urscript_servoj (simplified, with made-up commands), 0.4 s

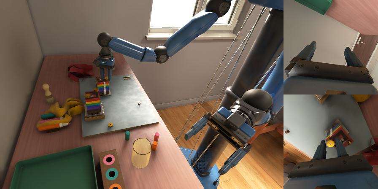R joints 12 37 72 0 -109 107, 627 -334 138, 0 0 -100, 87 -49 0, 33. L joints 17 -14 144 0 -57 8, 489 343 307, 91 28 -31, -33 93 -13, 94. Torso joints 843. Base. Camera 741 495 626, -32 -74 -59, -94 33 9
right: servoj([0.2138, 0.6406, 1.2571, 0.0004, -1.8950, 1.8728])
right: rq_move(165)
left: servoj([0.3011, -0.2475, 2.5074, -0.0009, -1.0010, 0.1392])
left: rq_move(0)
set_torso([0.843])
set_base([0.000, 0.000, 0.0000])

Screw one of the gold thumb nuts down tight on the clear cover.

right: servoj([0.2137, 0.6391, 1.2588, 0.0024, -1.8960, 0.9120])
set_base([0.000, 0.000, 0.0001])
